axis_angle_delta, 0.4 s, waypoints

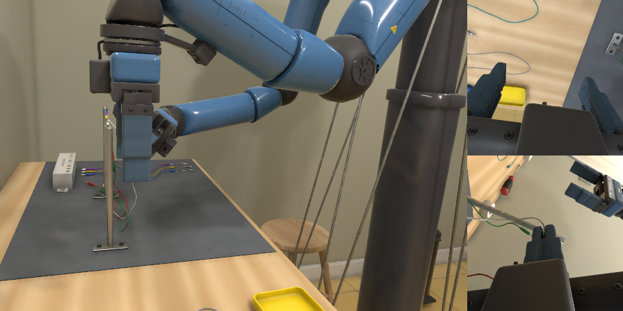R 559 58 162, 41 91 -7, -51 29 81, 3. L 589 276 199, 0 0 -100, 0 -100 0, 94. Base. Camera 634 747 319, -34 -91 -23, -94 33 6

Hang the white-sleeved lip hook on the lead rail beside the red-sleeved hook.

right position: 0.8 -0.7 -1.3; rotation: -0.79 -0.61 -0.11 16.8; gripper: 0.0
left position: 0.0 0.0 0.0
base: 0.0 0.0 0.0
